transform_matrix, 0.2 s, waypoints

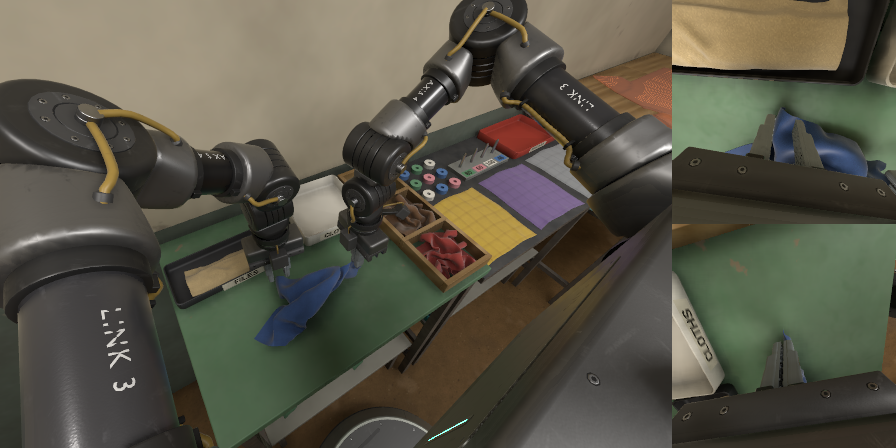R 438 -126 57, 0 0 -100, -100 7 0, 2. L 517 34 47, 0 0 -100, -21 -98 0, 25. Base. Camera 161 175 615, 52 -43 -74, -60 -80 5
right matrix: -0.066 -0.998 0.000 0.438 -0.998 0.066 -0.003 -0.126 0.003 0.000 -1.000 0.057; gripper: 0.002
left matrix: 0.978 -0.209 -0.003 0.517 -0.209 -0.978 -0.001 0.034 -0.002 0.002 -1.000 0.047; gripper: 0.025
base: 0.000 0.000 0.000

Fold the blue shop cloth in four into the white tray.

right matrix: -0.066 -0.998 -0.001 0.438 -0.998 0.066 -0.003 -0.126 0.003 0.001 -1.000 0.057; gripper: 0.003
left matrix: 0.953 -0.302 -0.003 0.518 -0.302 -0.953 -0.001 0.032 -0.002 0.002 -1.000 0.025
base: -0.001 0.000 0.000
